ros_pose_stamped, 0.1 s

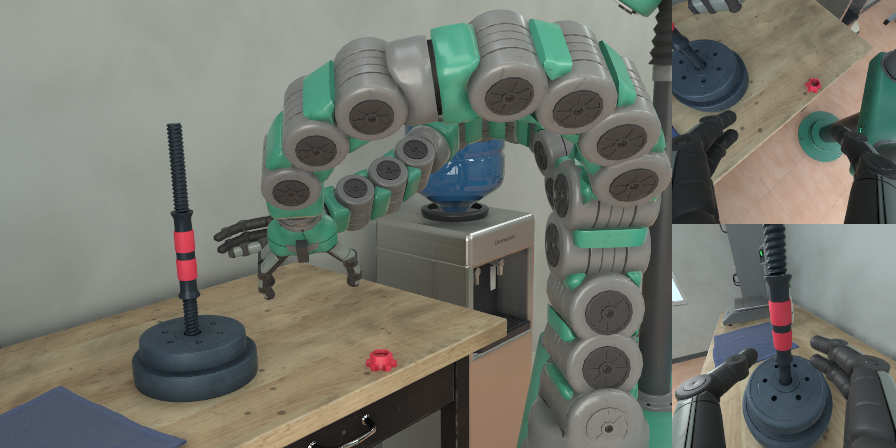R 642 116 221, 72 66 -20, 68 -74 -1, 57, tips 0 -38 145, 12 37 147, -12 37 147. L 436 271 221, 16 -58 -80, -95 -32 4, 104, tips 0 61 146, 12 -60 147, -12 -60 147. Camera 53 1230 553, 32 -92 -23, -95 -32 -4
right_pose: {position: {x: 0.6416, y: 0.1158, z: 0.2206}, orientation: {x: -0.723, y: -0.279, z: -0.588, w: 0.232}}
right_gripper: {position: 0.0573}
right_thumb: {thumb_x: 0.0000, thumb_y: -0.0378, thumb_z: 0.1451}
right_index: {index_x: 0.0115, index_y: 0.0366, index_z: 0.1467}
right_middle: {middle_x: -0.0115, middle_y: 0.0367, middle_z: 0.1466}
left_pose: {position: {x: 0.4360, y: 0.2705, z: 0.2207}, orientation: {x: 0.776, y: -0.546, z: 0.245, w: 0.200}}
left_gripper: {position: 0.1042}
left_thumb: {thumb_x: 0.0000, thumb_y: 0.0615, thumb_z: 0.1458}
left_index: {index_x: 0.0115, index_y: -0.0598, index_z: 0.1469}
left_middle: {middle_x: -0.0115, middle_y: -0.0598, middle_z: 0.1469}

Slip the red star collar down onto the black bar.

right_pose: {position: {x: 0.6173, y: 0.0778, z: 0.2293}, orientation: {x: -0.724, y: -0.298, z: -0.574, w: 0.241}}
right_gripper: {position: 0.0578}
right_thumb: {thumb_x: 0.0000, thumb_y: -0.0381, thumb_z: 0.1450}
right_index: {index_x: 0.0115, index_y: 0.0364, index_z: 0.1465}
right_middle: {middle_x: -0.0115, middle_y: 0.0371, middle_z: 0.1466}
left_pose: {position: {x: 0.4313, y: 0.2411, z: 0.2001}, orientation: {x: 0.725, y: -0.596, z: 0.261, w: 0.227}}
left_gripper: {position: 0.0897}
left_thumb: {thumb_x: 0.0000, thumb_y: 0.0570, thumb_z: 0.1458}
left_index: {index_x: 0.0115, index_y: -0.0488, index_z: 0.1469}
left_middle: {middle_x: -0.0115, middle_y: -0.0488, middle_z: 0.1469}
